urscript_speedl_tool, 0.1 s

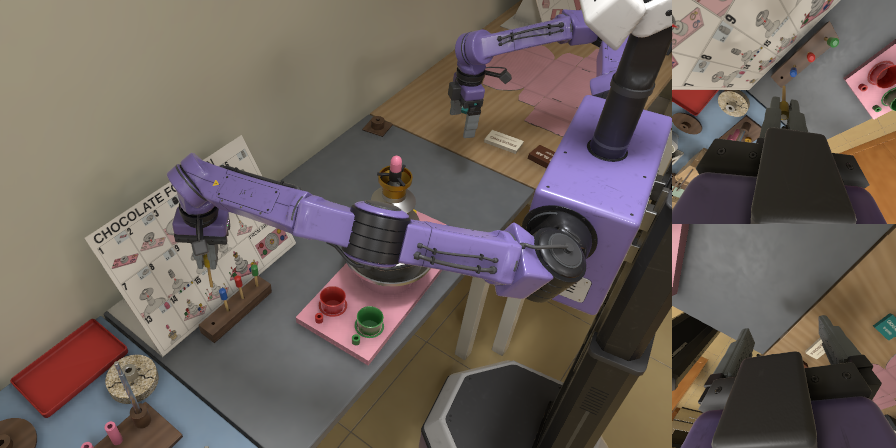R 326 945 1326, 0 100 0, -20 0 98, 94. L -253 900 806, -5 100 2, 100 5 -2, 14. Base. Camera 1116, 0 71 71, 100 0 0

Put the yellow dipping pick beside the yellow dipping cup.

speedl(in_tool([0.000, 0.000, 0.000, 0.00, 0.00, 0.00]), a=5) # right
rq_move(0) # right
speedl(in_tool([0.187, 0.088, -0.084, -0.01, -0.04, -0.19]), a=5) # left
rq_move(255) # left
set_base([0.000, 0.000, 0.00])
